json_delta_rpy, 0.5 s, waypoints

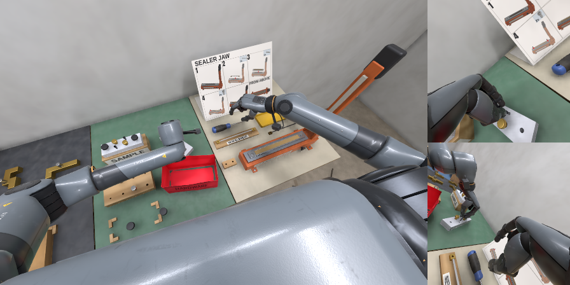R 509 -244 177, 27 28 -92, 63 67 39, 24, tips 16 19 123, 26 73 125, 6 44 75, -13 40 67. L 537 20 78, -1 0 -100, -100 -4 1, 0, tips 17 -37 123, 24 -54 125, 6 -51 125, -14 -42 57. Base. Camera 114 -19 717, 48 -14 -87, -28 -96 0

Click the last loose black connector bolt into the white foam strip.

{"right": {"position": {"x": 0.2, "y": 0.2, "z": 0.0}, "grip": 0.24, "thumb": {"thumb_x": 0.1, "thumb_y": 0.0, "thumb_z": 0.0}, "index": {"index_x": 0.1, "index_y": 0.0, "index_z": 0.0}, "middle": {"middle_x": 0.0, "middle_y": 0.0, "middle_z": 0.1}, "ring": {"ring_x": 0.0, "ring_y": 0.0, "ring_z": 0.1}}, "left": {"position": {"x": 0.8, "y": 0.2, "z": -3.3}, "thumb": {"thumb_x": 0.4, "thumb_y": -6.5, "thumb_z": -2.7}, "index": {"index_x": 0.0, "index_y": 3.7, "index_z": -0.9}, "middle": {"middle_x": 0.0, "middle_y": 3.3, "middle_z": -2.2}, "ring": {"ring_x": 0.2, "ring_y": 0.8, "ring_z": 0.5}}}
